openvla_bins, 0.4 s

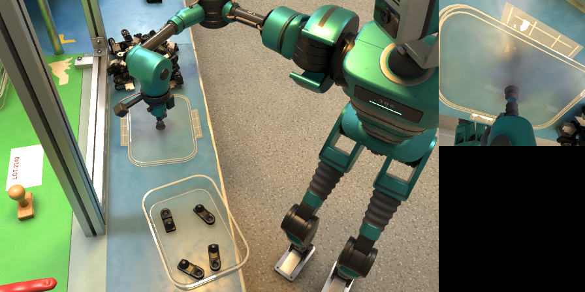R -149 -49 1021, -2 66 75, -73 -52 44, 0. Camera 744, 1 -66 -75

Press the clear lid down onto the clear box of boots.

128 126 124 128 128 128 0
